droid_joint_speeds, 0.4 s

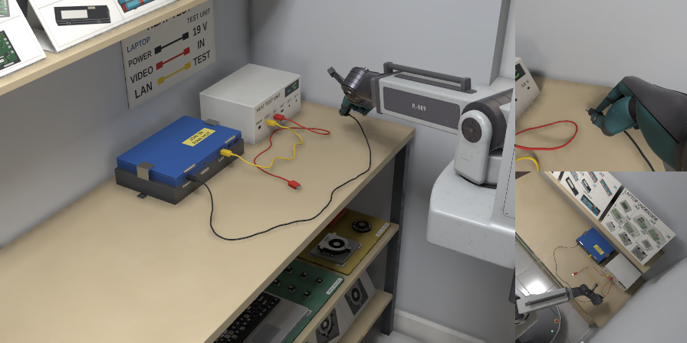R joints 24 80 10 -40 -49 107, 580 -331 91, 51 -10 -85, -20 -98 -1, 0, tips 19 38 121, 16 58 122, 7 32 70, -8 29 64, -17 31 56. Torso joints 692. Base. Camera -300 1497 1074, 47 -72 -51, -84 -54 -2

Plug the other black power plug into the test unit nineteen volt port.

[0.20, -0.10, 0.104, 0.11, 0.46, -0.18, 1.00, 0.000, 0.000, 0.000, 0.000, 0.000, 0.000, 0.000, 0.000, 0.000, 0.000, 0.000, 0.000, 0.000, 0.000, 0.000, 0.000, 0.000, 0.000, 0.000]
